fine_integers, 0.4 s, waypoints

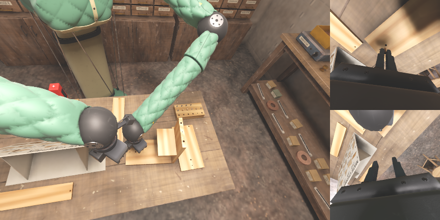R 773 -181 329, 0 0 -100, 91 42 0, 40. L 723 -71 90, 0 0 -100, 99 16 0, 6. Base. Camera 950 -182 868, -35 39 -85, 58 80 13
77276,-18103,32935,-16946,-26440,-61,3954,72329,-7138,9048,-20317,-23897,17,615,0,0,0

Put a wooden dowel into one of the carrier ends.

77242,-17997,32970,-16950,-26450,-49,3954,72869,-7658,7269,-20326,-23926,-115,0,-1,-5,-6
